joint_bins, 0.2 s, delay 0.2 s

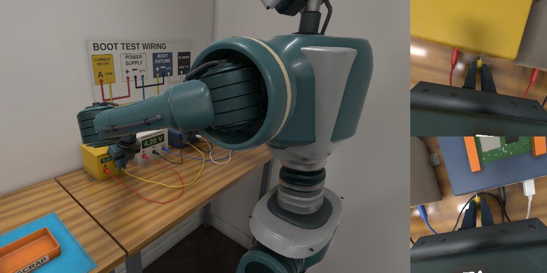R joints 42 23 -38 68 30 -75 -156, 611 -238 870, 35 -2 -93, -2 -100 2, 11. L joints 70 19 -96 64 58 -57 -124, 614 121 869, 38 1 -93, 0 -100 -1, 11. Torso joints 493. Base. Camera -171 549 1359, 59 -71 -39, -75 -66 4

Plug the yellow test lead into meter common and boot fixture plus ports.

132 125 127 120 128 132 125 1 128 124 129 119 130 131 123 0 128 128 128 128
